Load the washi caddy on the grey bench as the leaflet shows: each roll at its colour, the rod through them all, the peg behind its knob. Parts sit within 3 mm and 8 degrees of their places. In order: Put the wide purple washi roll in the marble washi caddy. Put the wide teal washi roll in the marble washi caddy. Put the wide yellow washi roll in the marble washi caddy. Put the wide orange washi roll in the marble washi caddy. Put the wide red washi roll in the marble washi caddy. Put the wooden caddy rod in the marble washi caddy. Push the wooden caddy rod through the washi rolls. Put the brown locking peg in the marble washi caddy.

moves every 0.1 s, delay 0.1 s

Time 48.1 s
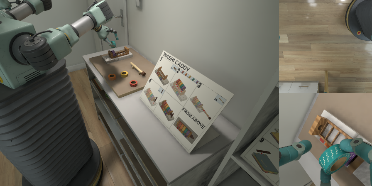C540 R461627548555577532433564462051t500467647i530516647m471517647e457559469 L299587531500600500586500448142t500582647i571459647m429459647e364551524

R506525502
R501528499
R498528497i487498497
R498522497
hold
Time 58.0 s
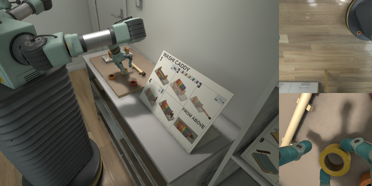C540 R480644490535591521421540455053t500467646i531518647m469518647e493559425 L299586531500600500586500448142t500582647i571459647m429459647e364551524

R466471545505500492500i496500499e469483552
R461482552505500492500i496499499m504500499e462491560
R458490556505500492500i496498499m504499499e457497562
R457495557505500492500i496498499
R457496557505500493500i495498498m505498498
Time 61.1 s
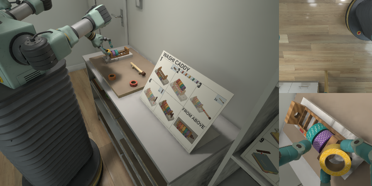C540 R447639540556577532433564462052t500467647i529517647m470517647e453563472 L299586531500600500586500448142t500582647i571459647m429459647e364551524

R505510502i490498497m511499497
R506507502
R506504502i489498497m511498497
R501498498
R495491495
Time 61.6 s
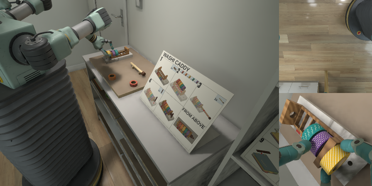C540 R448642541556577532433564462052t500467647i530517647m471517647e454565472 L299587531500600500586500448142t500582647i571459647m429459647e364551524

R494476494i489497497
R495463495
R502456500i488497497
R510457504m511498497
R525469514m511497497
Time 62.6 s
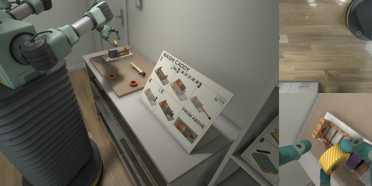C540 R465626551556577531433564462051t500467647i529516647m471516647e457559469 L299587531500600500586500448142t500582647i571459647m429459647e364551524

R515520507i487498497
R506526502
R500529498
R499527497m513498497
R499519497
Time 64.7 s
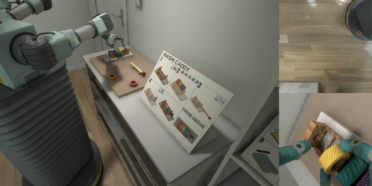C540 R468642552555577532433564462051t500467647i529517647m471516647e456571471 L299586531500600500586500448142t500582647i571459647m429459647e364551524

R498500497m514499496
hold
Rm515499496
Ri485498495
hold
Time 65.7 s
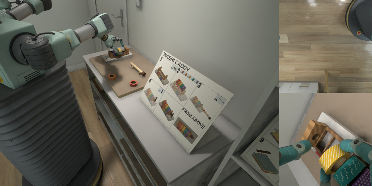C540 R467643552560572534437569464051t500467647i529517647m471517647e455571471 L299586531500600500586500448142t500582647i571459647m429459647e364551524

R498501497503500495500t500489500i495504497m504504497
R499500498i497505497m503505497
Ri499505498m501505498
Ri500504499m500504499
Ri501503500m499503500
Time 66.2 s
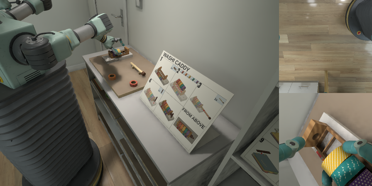C540 R467643552563568536440573466063t500456647i530522644m469522645e454572472 L299586531500600500586500448142t500582647i571459647m429459647e364551524

Ri502503501m498503500
Ri503502501m497502501
R500497498i505500501m495500501
R501489498500501501500i505498501m495498501
R501478497i505498501m496498501
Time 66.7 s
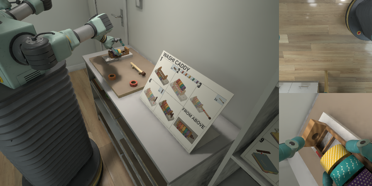C540 R466643552563569536440573466070t500456647i535523646m465523646e454571472 L299587531500600500586500448142t500582647i571459647m429459647e364551524

R501465492499502503500
R499456483498503505500
R498456468497505507500e517458485
R496464452496506508500e525460478
R496477439496506509500e531467473
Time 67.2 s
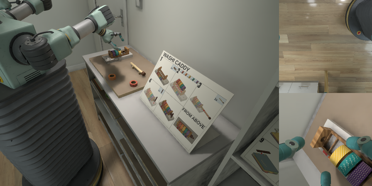C540 R466629545560573532434568467072t500456647i538522646m462522646e460558467 L299586531500600500586500448142t500582647i571459647m429459647e364551524

R495487432496506509500
R495494428496505509500
R495497427496505508500
R495498427496505508500
R495498427496506508500
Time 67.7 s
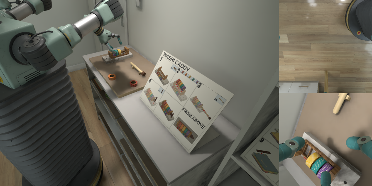C540 R463626518553581525425559469072t500456647i538522646m462522646e473550454 L299586531500600500586500448142t500582647i571459647m429459647e364551524

R494498427495506508500
R494500427495506508500
R494505428495506509500
R495513431495506509500
R496527441495506510500e523519474
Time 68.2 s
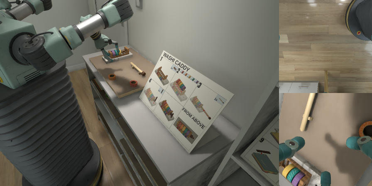C540 R459627491545588517417548473072t500456647i538522646m462522646e483549440 L299586531500600500586500448142t500582647i571459647m429459647e364551524

R497539454495506509500e519529483
R498543470496505508500
R498540483497504506500
R499527492498503504500
R499515496
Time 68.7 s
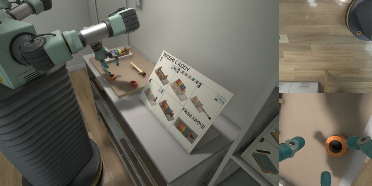C540 R458642478537592510411538476072t500456647i538522646m462522646e489559435 L299586531500600500586500448142t500582647i571459647m429459647e364551524

hold
hold
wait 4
R499499500
hold
hold
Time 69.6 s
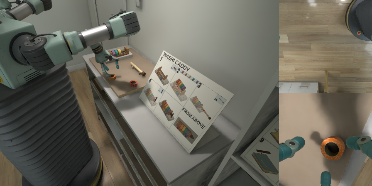C540 R458644478536593509410537477072t500456647i538522646m462522646e489561435 L299586531500600500586500448142t500582647i571459647m429459647e364551524

hold
hold
R502507501
R504514503
R507521504
R508523503
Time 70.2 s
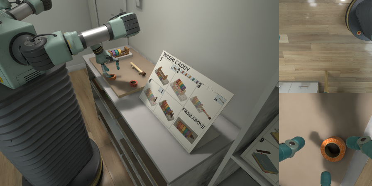C540 R459647479536593509410537477072t500456647i538522646m462522646e489563436 L299586531500600500586500448142t500582647i571459647m429459647e364551524

R508521502
R507518501
R504511501
R502506500
hold
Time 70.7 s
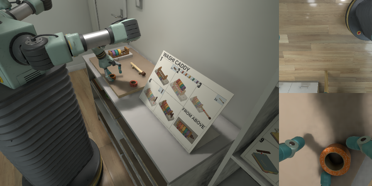C540 R461654480536593509410537477072t500456647i538522646m462522646e489568436 L299586531500600500586500448142t500582647i571459647m429459647e364551524

Rt500504500i497498500m503498500
Rt500508500i494496500m506496500
Rt500504499i495497499m505497499
Rt500507498i490495498m510494498
Rt500509498i488493497m512493497
Rt500502501i499500501m501499501
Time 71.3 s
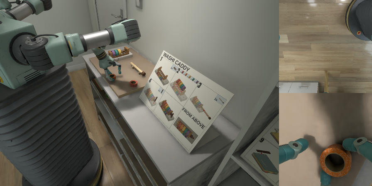C540 R462654480536593509410537477055t500464645i531518645m470518645e489568436 L299586531500600500586500448142t500582647i571459647m429459647e364551524

Rt500497501i501501501
Rt500499501i496500500m503500500
Rt500505499i491496498m509496498
Rt500507498i489495497m511495497
Rt500508498i488494497m512494497
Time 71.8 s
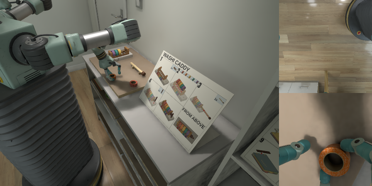C540 R462654480536593509410537477050t500468646i530516646m470515646e489568436 L299586531500600500586500448142t500582647i571459647m429459647e364551524

hold
R499497499t500496502i499503501m501503501
R499491499
R499484501t500494502i499505501m501505501
R497479509501498499500i498503500m503503500
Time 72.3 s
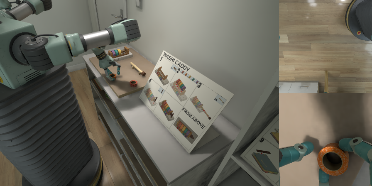C540 R461653480536593509410537477051t500469646i530516647m470516647e489567435 L299586531500600500586500448142t500582647i571459647m429459647e364551524

R493477520502497497500
R489478535503495494500i497501499
R485479549503494492500i496500499m503500499e471484539
R482481558504493492500i496499499e464485544
R480482562504492492500i496498499m504499499e461487544
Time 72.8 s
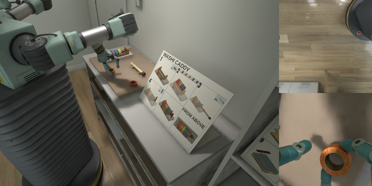C540 R459645492541590514414543473053t500467647i530519647m470518647e482561446 L299586531500600500586500448142t500582647i571459647m429459647e364551524

R480483562504492491500i495498499e461491541
R481483562504492491500i495498499
R481483562505492491500i495498499m505498499
R481483562505492491500i495498499
R481483562505492491500
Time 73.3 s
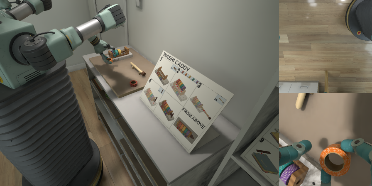C540 R453639517549584522423554467053t500467647i530517647m470518647e467558461 L299586531500600500586500448142t500582647i571459647m429459647e364551524

R482484561504492492500i494498498m506498498
R484486553504493493500m506498498
R487488542503494494500m506498498
R492492525i494499499
R496495512m506498499
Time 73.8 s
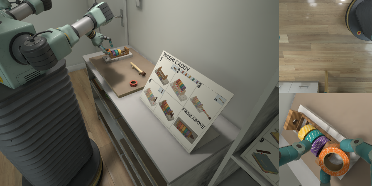C540 R447634539555578530432563462051t500467647i530516646m470517646e454558471 L299587531500600500586500448142t500582647i571459647m429459647e364551524

Ri493499499m507498499
hold
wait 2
Rm508499498
Ri492499498
hold
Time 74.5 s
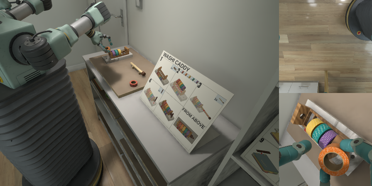C540 R447633541556577531433564462051t500467647i530516647m470516647e453559471 L299586531500600500586500448142t500582647i571459647m429459647e364551524

R501498498
hold
Ri491499498m508500498
hold
Rm509500498
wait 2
R500504498
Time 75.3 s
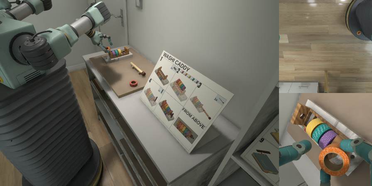C540 R447633541556577531433564462051t500467647i530516647m471517647e453559471 L299586531500600500586500448142t500582647i571459647m429459647e364551524

R500509497i490499498
R500513497
R500514498
R501514499m510499498
R501514499
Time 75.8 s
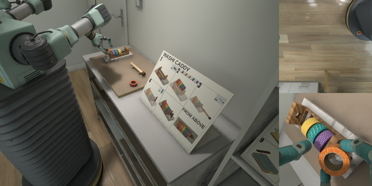C540 R447638540556577531433564462051t500467647i530517647m471517647e453562472 L299586531500600500586500448142t500582647i571459647m429459647e364551524

R503512500
R505510502i489499498
R507506502
R506504502
R501498498m510498497
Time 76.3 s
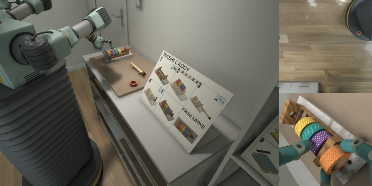C540 R448642541556577531433564462051t500467647i529517647m471517647e453565472 L299587531500600500586500448142t500582647i571459647m429459647e364551524

R495492495501500500500i489498497m511498497
R494478494
R495466495i489497497m511497497
R500458499
R507458503
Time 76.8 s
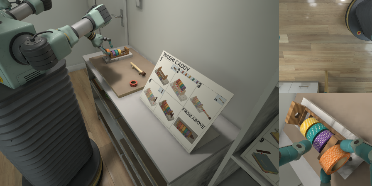C540 R447634540556576532433564462051t500467647i529517647m471517647e454559471 L299586531500600500586500448142t500582647i571459647m429459647e364551524

R520467511
R534478519m512498497
R546489526i488497497
R553495531
R555498532
